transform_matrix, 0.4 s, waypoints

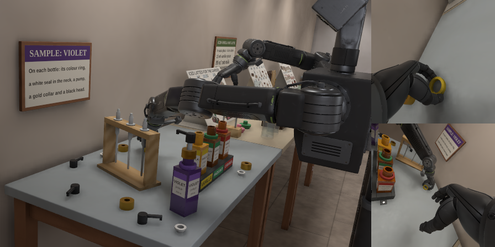R 461 -258 1032, 0 0 -100, 75 66 0, 63, tips 12 2 105, 17 77 105, 3 77 106, -10 78 102, -23 75 92. L 661 -74 813, 0 0 -100, -77 63 0, 38, tips 13 -14 104, 20 -65 105, 5 -64 105, -8 -34 55, -17 -33 49. Base. Camera -18 1077 1249, 41 -88 -24, -89 -44 9
right matrix: -0.657 0.754 0.004 0.461 0.754 0.657 0.001 -0.258 -0.002 0.003 -1.000 1.032; gripper: 0.063; thumb: 0.012 0.002 0.105; index: 0.017 0.077 0.105; middle: 0.003 0.077 0.106; ring: -0.010 0.078 0.102; little: -0.023 0.075 0.092
left matrix: -0.633 -0.774 -0.001 0.661 -0.774 0.633 0.005 -0.074 -0.003 0.004 -1.000 0.813; gripper: 0.038; thumb: 0.013 -0.014 0.104; index: 0.020 -0.065 0.105; middle: 0.005 -0.064 0.105; ring: -0.008 -0.034 0.055; little: -0.017 -0.033 0.049
base: 0.000 0.000 0.000

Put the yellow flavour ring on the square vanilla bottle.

right matrix: -0.657 0.754 0.004 0.461 0.754 0.657 0.000 -0.258 -0.002 0.003 -1.000 1.032; ring: -0.010 0.077 0.102; little: -0.024 0.078 0.090
left matrix: -0.662 -0.750 -0.001 0.631 -0.750 0.662 0.007 -0.055 -0.004 0.006 -1.000 0.874; gripper: 0.022; thumb: 0.014 -0.024 0.103; index: 0.019 -0.058 0.104; middle: 0.005 -0.057 0.103; ring: -0.008 -0.034 0.052; little: -0.017 -0.033 0.046
